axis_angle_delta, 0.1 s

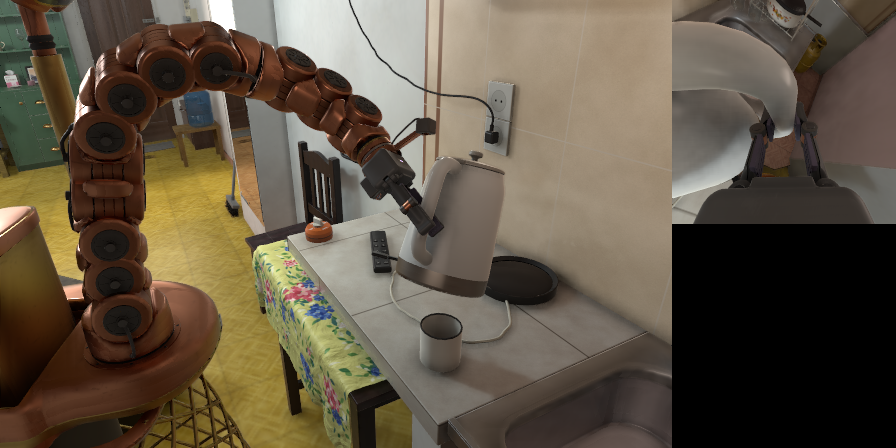R 605 -121 1181, 43 -73 -53, -57 -67 47, 22. Camera 463 -745 1489, 1 90 -43, 100 -4 -6

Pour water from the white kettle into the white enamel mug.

position: -4.0 -2.2 1.0; rotation: -0.52 0.50 -0.69 7.2; gripper: 0.0
